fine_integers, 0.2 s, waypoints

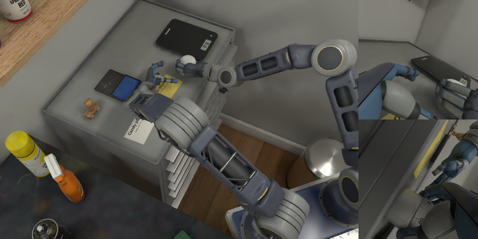R 844 166 35, 90 -6 -42, 7 100 0, 55, tips 12 7 104, 18 75 105, 3 74 105, -11 72 102. L 822 253 48, 22 -91 -35, -97 -24 0, 81, tips 13 11 103, 20 -89 104, 5 -89 105, -9 -34 55. Camera 75 452 974, 50 -16 -85, -31 -95 0
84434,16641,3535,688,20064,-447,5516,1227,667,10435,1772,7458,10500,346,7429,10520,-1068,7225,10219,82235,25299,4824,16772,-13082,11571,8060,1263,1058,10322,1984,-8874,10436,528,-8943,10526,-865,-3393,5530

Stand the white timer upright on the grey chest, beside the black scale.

84415,16648,3511,679,20057,-459,4227,1232,711,10435,1767,7460,10500,345,7481,10520,-1065,7277,10219,82234,25303,4819,16771,-13082,11570,7070,1263,310,10521,1984,-8239,10632,528,-8544,10577,-864,-3393,5475
